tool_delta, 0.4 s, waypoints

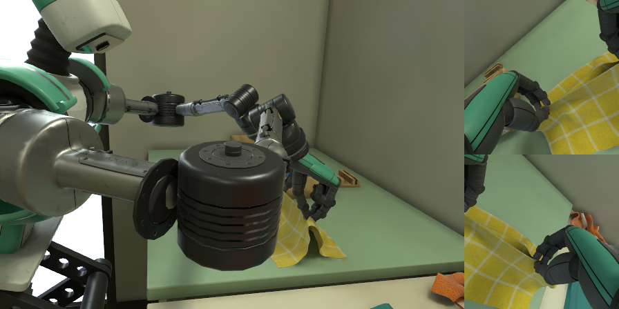R 163 297 674, -4 100 -2, 96 4 26, 0, tips 17 45 122, 24 58 124, 6 55 124, -10 43 56, -22 42 51. L 123 297 827, -3 100 -1, -97 -3 -26, 0, tips 17 -44 122, 24 -57 124, 6 -54 123, -10 -43 56, -22 -42 51. Base. Camera 377, 1 26 97, 100 -4 0

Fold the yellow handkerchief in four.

R501483478502500500500t500510496i499495498m500495498r500500500l501499500 L499518479498500500500t500491496i499505498m500503499r500500500l501501500 B500500500
